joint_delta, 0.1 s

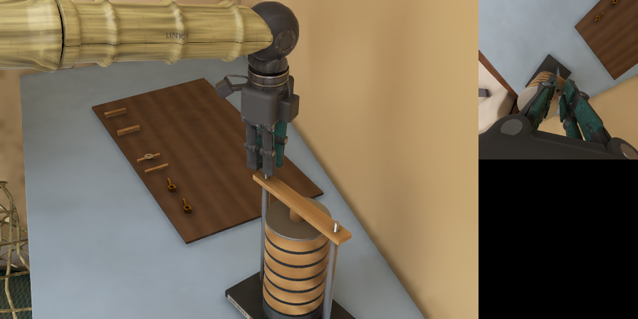R joints 133 47 41 91 -61 -77 -117, 790 -393 308, 0 1 -100, 57 82 1, 17. Torso joints 603. Base. Camera 693 -1276 942, 5 81 -58, 100 -6 0

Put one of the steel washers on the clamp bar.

R496499498497498505498484 B500500500
